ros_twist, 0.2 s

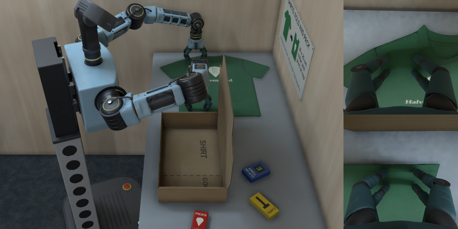R 474 -29 22, 0 0 -100, -94 35 0, 50, tips 19 -33 131, 19 33 131, -19 33 131, -19 -33 131. L 612 335 21, 0 0 -100, 94 -35 0, 49, tips 19 33 131, 19 -32 131, -19 -32 131, -19 32 131. Base. Camera -111 -1324 1222, 25 71 -66, 94 -34 -1

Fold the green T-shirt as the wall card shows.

right_twist: {linear: {x: -0.002, y: 0.001, z: -0.013}, angular: {x: 0.00, y: 0.00, z: 0.00}}
right_gripper: {position: 0.050}
right_thumb: {thumb_x: 0.000, thumb_y: 0.000, thumb_z: 0.000}
right_index: {index_x: 0.000, index_y: 0.000, index_z: 0.000}
right_middle: {middle_x: 0.000, middle_y: 0.000, middle_z: 0.000}
right_ring: {ring_x: 0.000, ring_y: 0.000, ring_z: 0.000}
left_twist: {linear: {x: 0.001, y: 0.002, z: -0.010}, angular: {x: 0.00, y: 0.00, z: 0.00}}
left_gripper: {position: 0.049}
left_thumb: {thumb_x: 0.000, thumb_y: 0.000, thumb_z: 0.000}
left_index: {index_x: 0.000, index_y: 0.000, index_z: 0.000}
left_middle: {middle_x: 0.000, middle_y: 0.000, middle_z: 0.000}
left_ring: {ring_x: 0.000, ring_y: 0.000, ring_z: 0.000}
cmd_vel: {linear: {x: 0.000, y: 0.000}, angular: {z: 0.00}}
